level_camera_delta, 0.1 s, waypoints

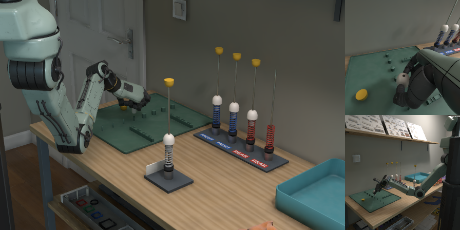R -151 878 2086, 0 86 50, 100 0 -1, 17, tips 23 30 129, 23 81 130, 8 52 81, -13 49 72. Base. Camera 947, 0 40 92, 100 -1 0

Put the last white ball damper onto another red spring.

R520408485500500500486t500506498i501493498m500500496r500502496 B500500501
